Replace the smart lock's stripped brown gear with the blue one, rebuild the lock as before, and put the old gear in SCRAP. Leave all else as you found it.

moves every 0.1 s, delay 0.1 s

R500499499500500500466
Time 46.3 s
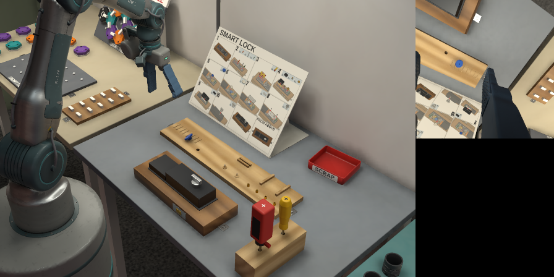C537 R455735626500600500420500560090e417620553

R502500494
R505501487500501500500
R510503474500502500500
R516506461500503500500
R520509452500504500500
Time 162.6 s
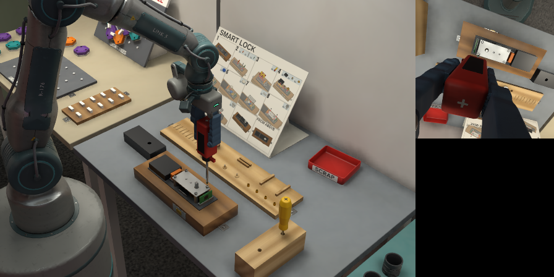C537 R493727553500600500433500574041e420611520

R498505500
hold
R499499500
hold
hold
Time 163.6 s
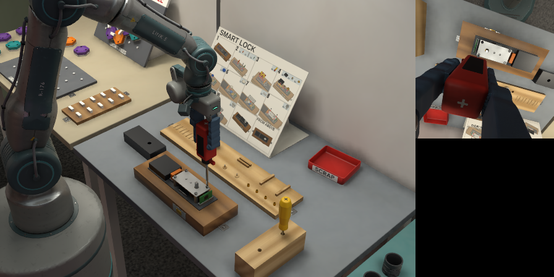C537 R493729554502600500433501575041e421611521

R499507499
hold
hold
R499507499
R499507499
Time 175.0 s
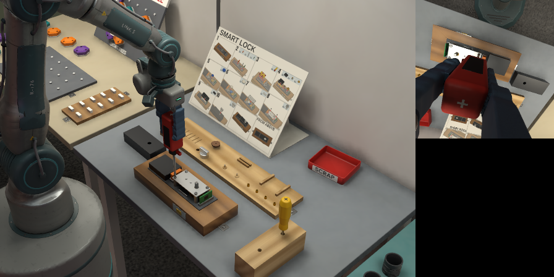C537 R469729565501600500433501574041e408608519

R499508498
hold
hold
hold
hold
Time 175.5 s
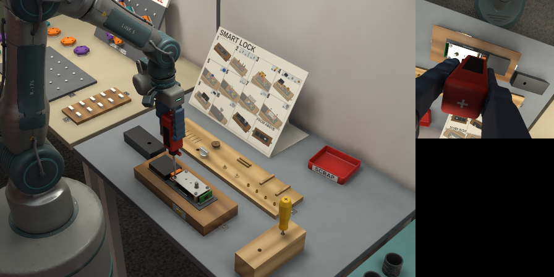C537 R469730565502600500433501574041e408608519

R499507499
hold
hold
hold
hold
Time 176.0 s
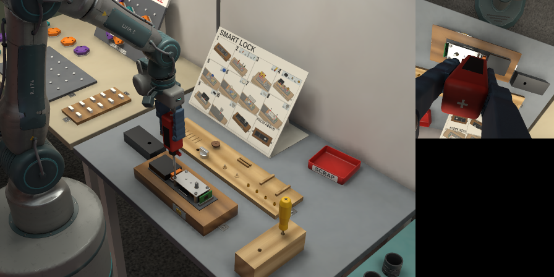C537 R469730565502600500433501574041e408608519

hold
hold
hold
hold
hold
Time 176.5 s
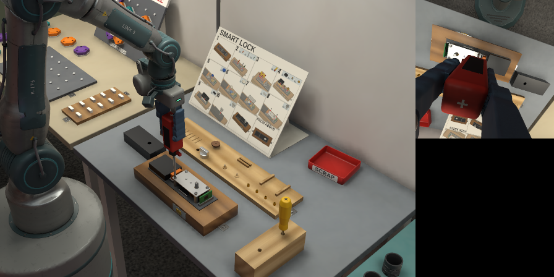C537 R469730565502600500433501574041e408608520

hold
hold
hold
R499503498501501500500
R499500498501500500500
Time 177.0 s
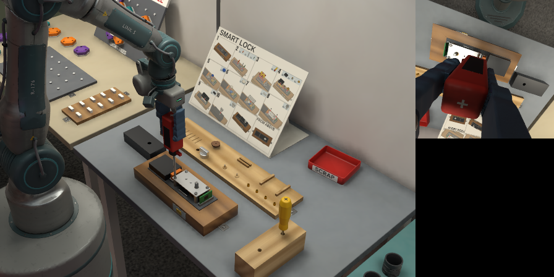C537 R469730565501600500432501573041e408608520

R499494498
R500489498501501500500
R503485495500502500500
R508484489
R517493478500501500500
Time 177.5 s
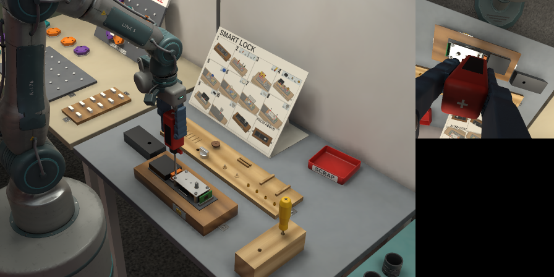C537 R471727563501600501433500574041e407608518

R526498469
R528499467
R524499470
R516502479
R508504488
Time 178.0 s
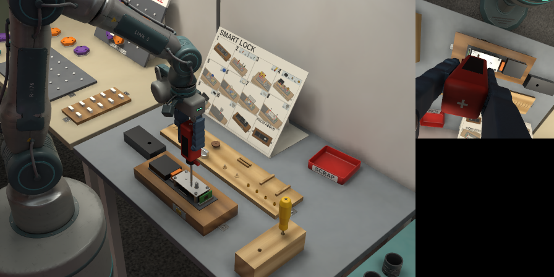C537 R483726548500600502433499574041e411608516

R503505495
R500504498
hold
hold
R498503500
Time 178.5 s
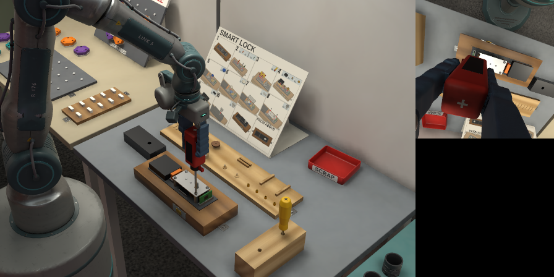C537 R485729546501600501433500574041e413609516

R498506500
R498507500
hold
hold
R499507499
